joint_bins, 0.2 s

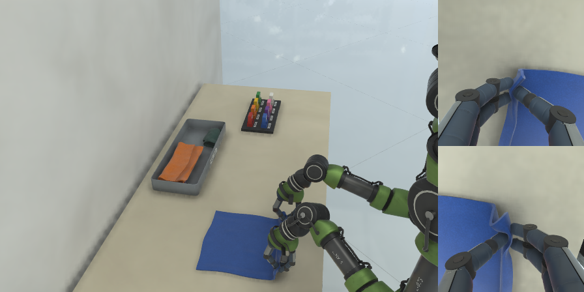R joints 1 -10 115 14 -64 159, 473 -202 56, 5 2 -100, -95 -31 -5, 1, tips 0 -12 146, 12 7 147, -12 5 147. L joints -40 -3 108 -33 -78 -128, 435 10 55, 5 1 -100, 97 23 5, 0, tips 0 11 145, 12 -5 147, -12 -5 147. Torso joints 658. Base. Camera 219 858 1080, 36 -75 -55, -91 -41 -4

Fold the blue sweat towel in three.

125 143 121 123 118 134 0 128 128 128 128 128 128 128 128 128 138 137 125 134 126 116 0 128 128 128 128 128 128 128 128 128 128 128 128 128
